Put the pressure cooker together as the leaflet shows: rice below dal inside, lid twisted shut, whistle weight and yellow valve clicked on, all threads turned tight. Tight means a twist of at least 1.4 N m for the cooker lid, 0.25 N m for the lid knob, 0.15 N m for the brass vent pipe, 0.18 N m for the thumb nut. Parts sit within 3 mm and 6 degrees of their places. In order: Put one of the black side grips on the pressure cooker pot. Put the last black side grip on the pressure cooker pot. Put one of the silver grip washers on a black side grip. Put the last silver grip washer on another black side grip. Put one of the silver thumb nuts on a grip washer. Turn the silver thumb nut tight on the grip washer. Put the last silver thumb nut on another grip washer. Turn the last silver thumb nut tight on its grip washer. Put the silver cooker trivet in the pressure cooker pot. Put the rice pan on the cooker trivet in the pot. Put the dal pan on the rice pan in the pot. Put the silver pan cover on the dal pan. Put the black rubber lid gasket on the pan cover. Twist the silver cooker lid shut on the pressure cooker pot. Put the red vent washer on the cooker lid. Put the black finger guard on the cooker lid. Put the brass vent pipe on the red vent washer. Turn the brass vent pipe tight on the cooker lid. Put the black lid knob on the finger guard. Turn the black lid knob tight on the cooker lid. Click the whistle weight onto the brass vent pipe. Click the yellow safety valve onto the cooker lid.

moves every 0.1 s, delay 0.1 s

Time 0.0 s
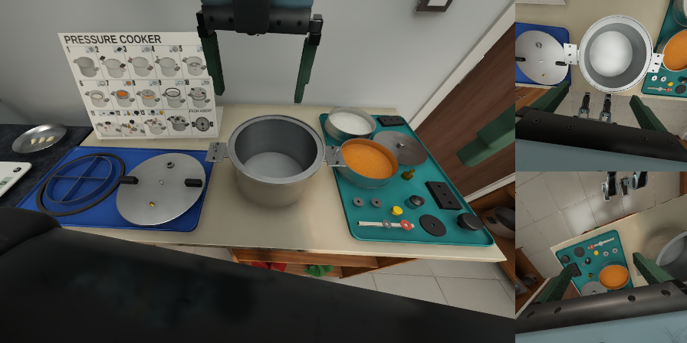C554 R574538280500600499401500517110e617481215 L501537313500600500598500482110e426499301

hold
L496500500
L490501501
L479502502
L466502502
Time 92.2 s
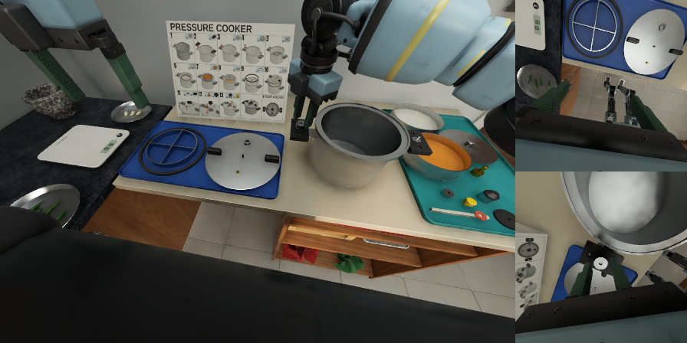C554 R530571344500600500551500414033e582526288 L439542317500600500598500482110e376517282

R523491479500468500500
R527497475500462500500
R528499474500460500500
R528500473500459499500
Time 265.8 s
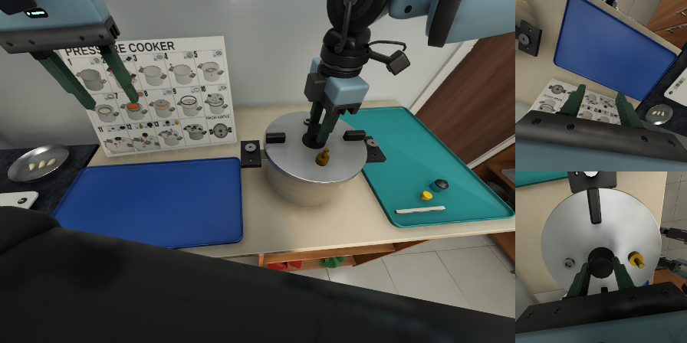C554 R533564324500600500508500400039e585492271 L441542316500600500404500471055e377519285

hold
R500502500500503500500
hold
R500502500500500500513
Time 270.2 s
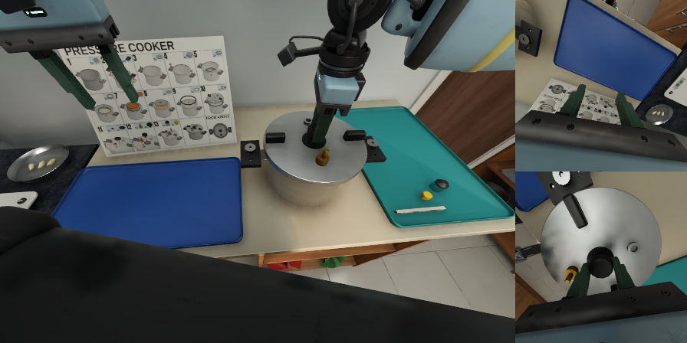C554 R533565324501600499523501597040e595513279 L441542316500600500404500471055e377519285

R499501500501558501500e499488495
R499501500501558501500
R499501500501558500500
R499501500501558500500
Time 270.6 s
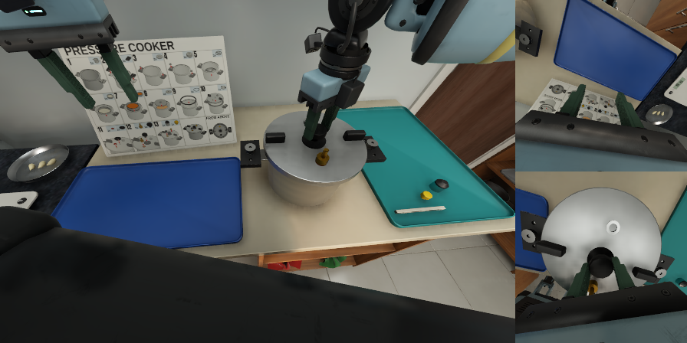C554 R533565324500600499589500546040e594508277 L441542316500600500404500471055e377519285

R499501500501558500500e495487495
R499501500500558500500
R499501499500558500500e493485494
R499501499500558500500
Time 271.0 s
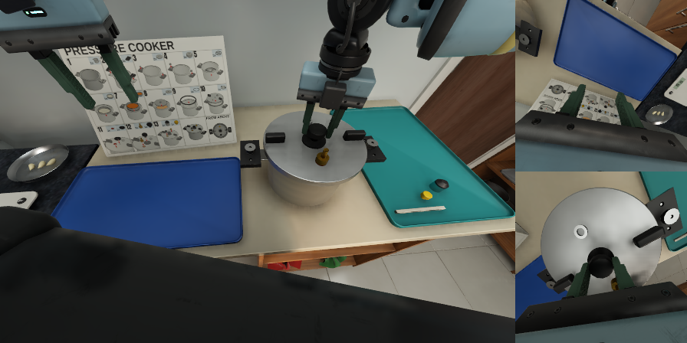C554 R533565324500600500593500463040e592503276 L441542316500600500404500471055e377519285

R499502499500558500500
R500502499500558500500
R500502499501558500500e490484493
R500502499501558500500
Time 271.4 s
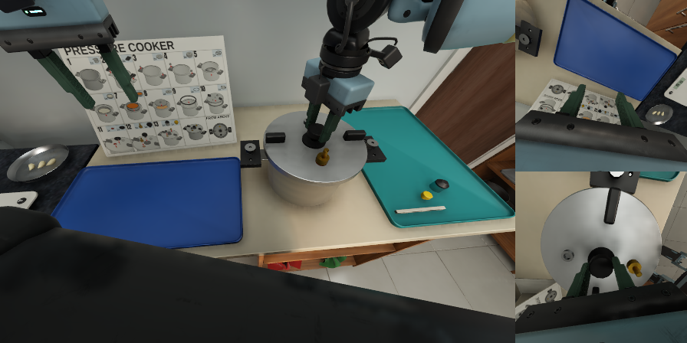C554 R533564324500600500533499406040e589497273 L441542316500600500404500471055e377519285

R500502500501544500500
R500502500501521500500
hold
hold
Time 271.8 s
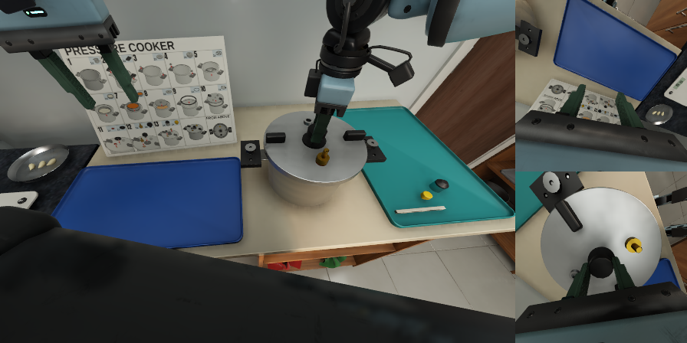C554 R533565324500600499473500404040e585492271 L441542316500600500404500471055e377519285

R500502500501499500512
hold
hold
R500500500
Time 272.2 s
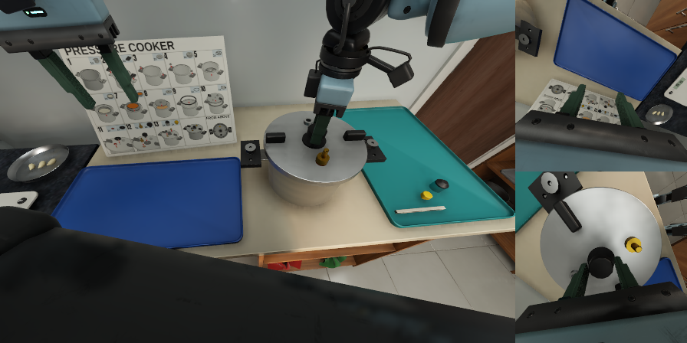C554 R533565324500600500473500404052e585492271 L441542316500600500404500471055e377519285

R500499500500494500500
R500500500500473500500
R500500500500452500500
R500500500500443500500e509513506
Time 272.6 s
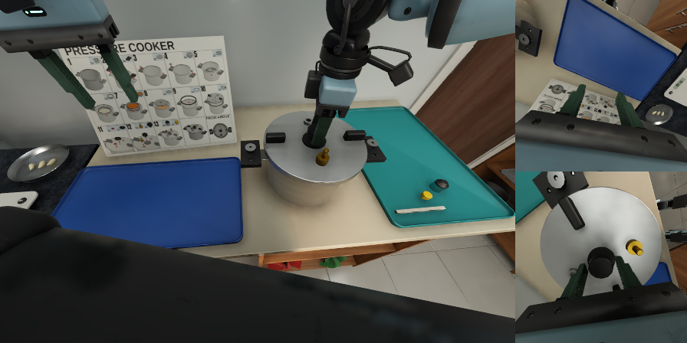C554 R533565324500600500489500401052e587494272 L441542316500600500404500471055e377519285

R500500500500441500500
R499500500500441499500
R500500500500441499500
R500500500500441500500
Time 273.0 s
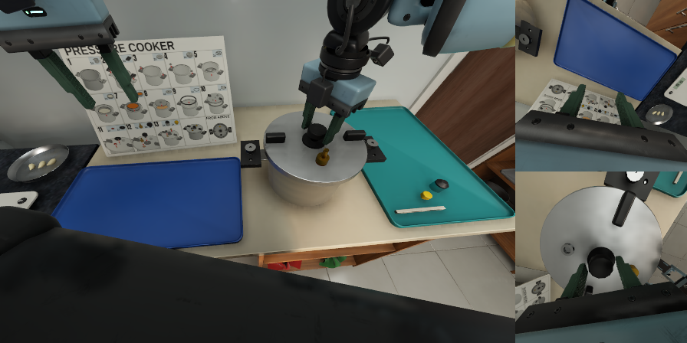C554 R533565324500600500568500427052e590500274 L441542316500600500404500471055e377519285

R500500500500441500500e506512504
R500500500500441500500
R500500500500441499500
R500500500500441500500
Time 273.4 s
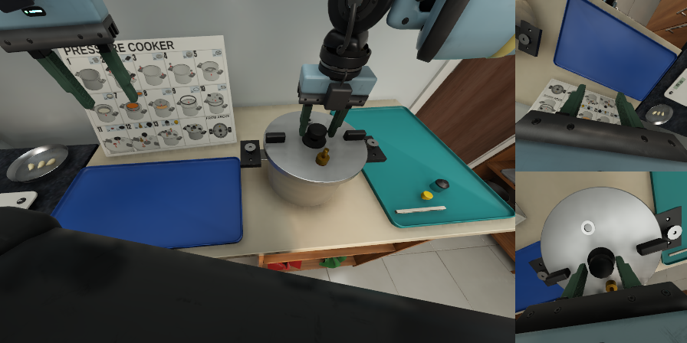C554 R533565324500600500600500505052e593505276 L441542316500600500404500471055e377519285

R500500500500441500500e503510504
R500500500500441500500
R499500500500441499500
R500501501500440499500
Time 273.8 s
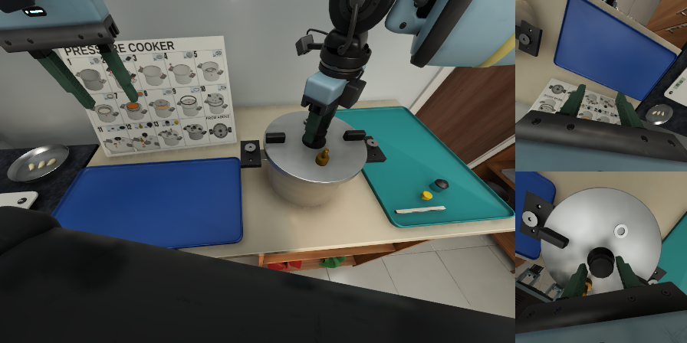C554 R533565324500600500561500580052e595511278 L441542316500600500404500471055e377519285

R500500501500441500500
R500500500500441500500e502508502
R500500500500441500500
R500500500500440499500
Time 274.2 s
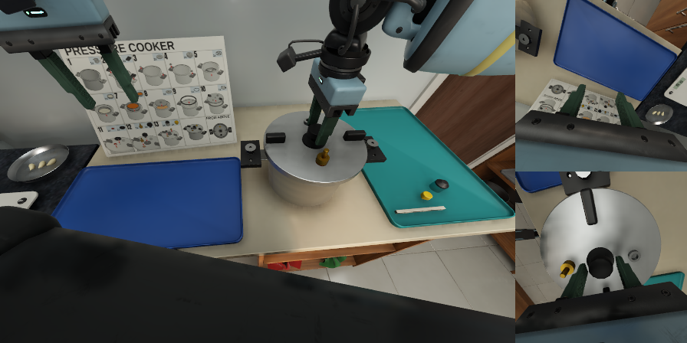C554 R533565324500600500478500598052e596515280 L441542316500600500404500471055e377519284

R500500500500440499500
R500500500500441499500e500506502
R500500500500441500500
R500500500500441500500
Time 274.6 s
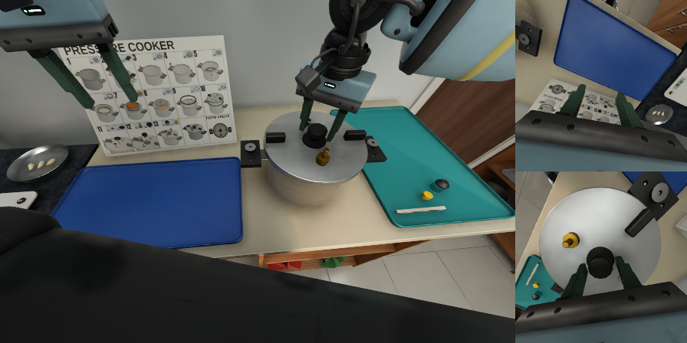C554 R533565324500600500411500545052e596519281 L441542316500600500404500471055e377519284

R500500500500447499460
R499500500500467499460
R499500500500488500460
R499500500500498501490
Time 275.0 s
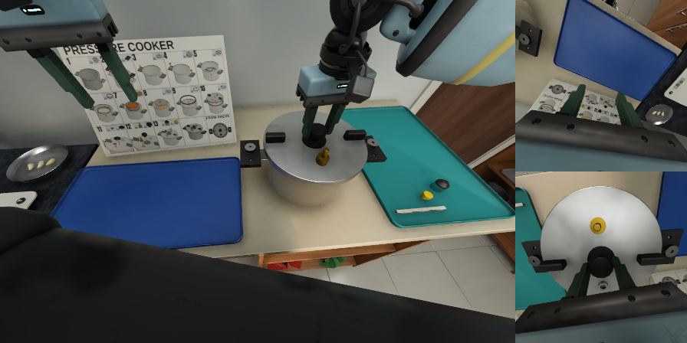C554 R533565324500600500403500476040e596522282 L441542316500600500404500471055e377519284

R499500500500500500490
R499500500500501500490
hold
hold
hold
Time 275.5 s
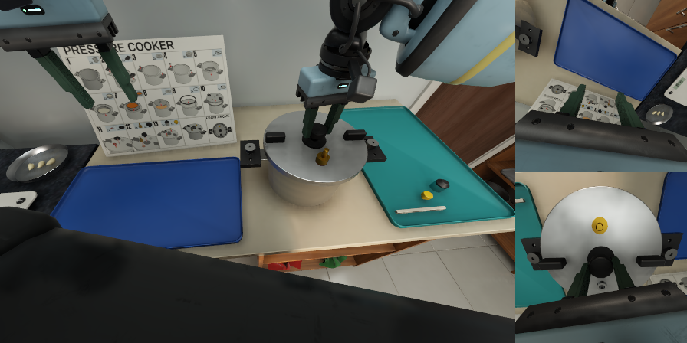C554 R533565324500600500403500475039e596522282 L441542316500600500404500471055e377519284

hold
R499500500500523501505e500495499
R499500500500546501500
R499500500500556501500
R499500500500556501500e500491497
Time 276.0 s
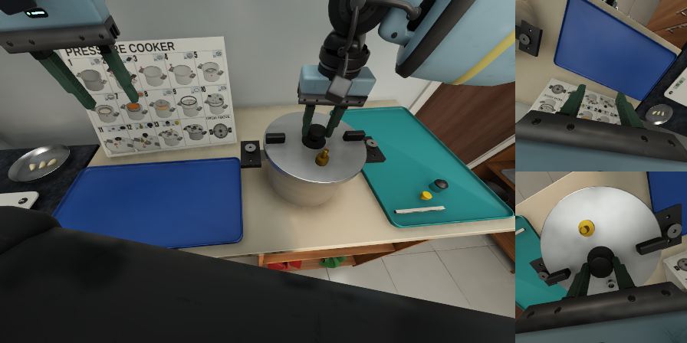C554 R533565324501600500402501518040e596521282 L441542316500600500404500471055e377519285

R499500500500556501500
R499500500501556501505
R499501500501557501500
R499501500501557502500e500489496
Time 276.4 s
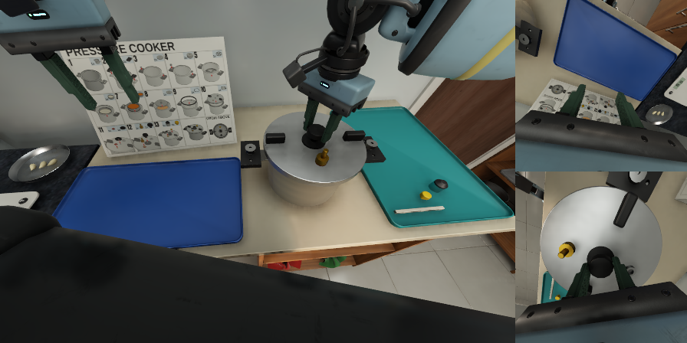C554 R533565324501600499447501585040e595518281 L441543316500600500404500471055e377519285

R499501500501556502500
R499501500501556501500
R499501500501557500500
R499501500501556500500
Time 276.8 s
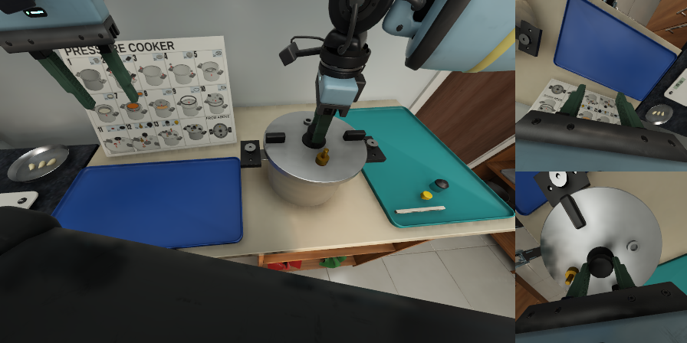C554 R533565324500600499527501596040e595514279 L441542316500600500404500471055e377519285

R499501500501556500500e497488496
R499501500501557500500
R499501500501556500500
R499501500501556500500e496488496
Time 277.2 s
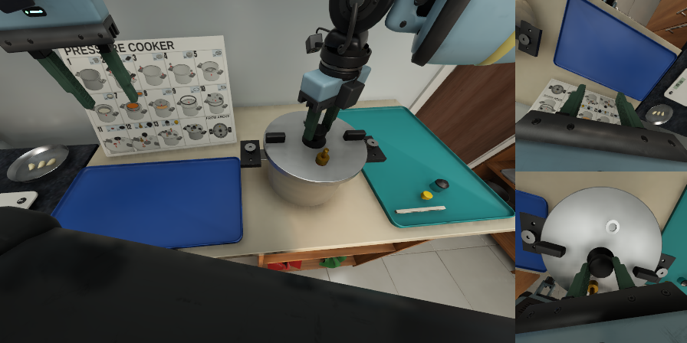C554 R533565324500600499589501545040e594509278 L441542316500600500404500471055e377519285

R499501500500556500500
R499501500500556500500
R499501500500557500500e493486495
R500502500500556500500
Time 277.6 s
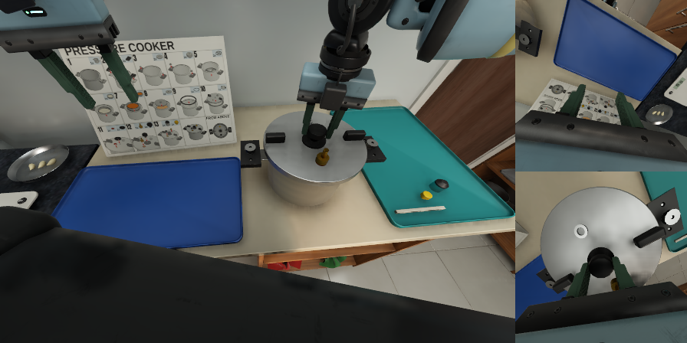C554 R533565324500600500594500465040e593504276 L441542316500600500404500471055e377519285

R500502500500556500500
R500502500500553500500
R500502500500534500500e494490496
hold
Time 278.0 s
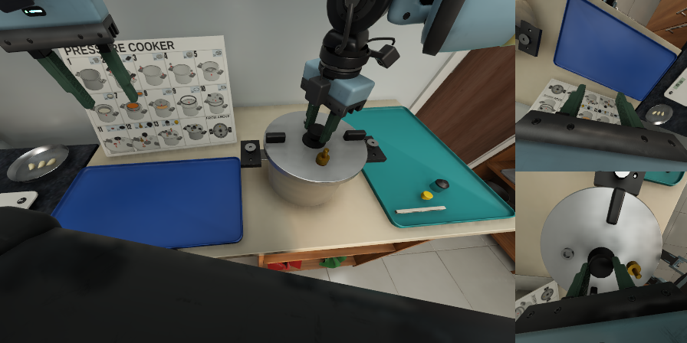C554 R533565324500600500542500409040e590499274 L441542316500600500404500471055e377519285

hold
hold
R500502500500514500500
R500502500500526500500
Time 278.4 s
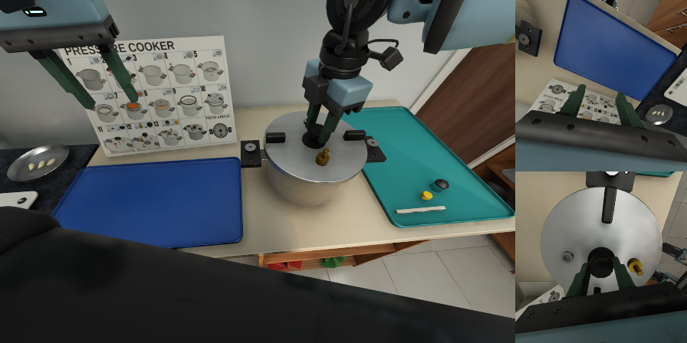C554 R533565324500600500537500407040e589497273 L441542316500600500404500471055e377519285

R500502500500520500500
R500502500500509500500
hold
hold
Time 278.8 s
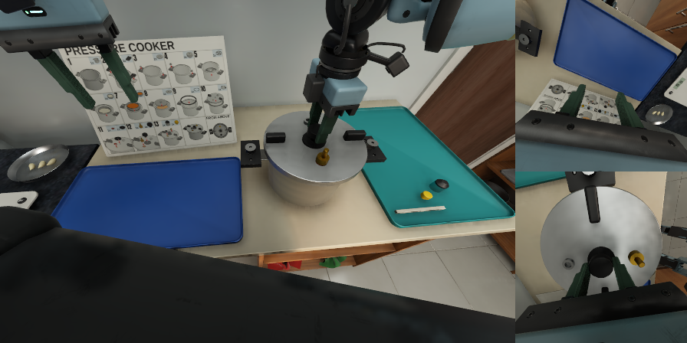C554 R533565324500600500516500401040e588496273 L441542316500600500404500471055e377519285

R501502500500501500512
hold
hold
hold
